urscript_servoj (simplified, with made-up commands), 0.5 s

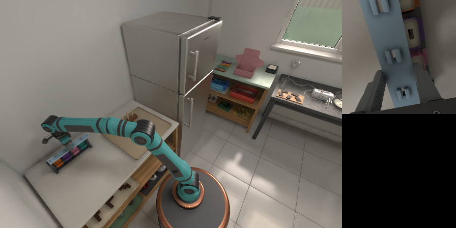R joints -45 25 70 0 85 118, 654 599 930, 0 -1 -100, 96 29 -1, 42. Base. Camera -299 444 1835, 59 -45 -67, -60 -80 0
servoj([-0.7916, 0.4322, 1.2249, -0.0044, 1.4876, 2.0635])
rq_move(159)
set_base([0.000, 0.000, 0.0000])

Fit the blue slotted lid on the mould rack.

servoj([-0.7872, 0.4882, 1.1813, -0.0057, 1.4663, 2.0566])
rq_move(168)
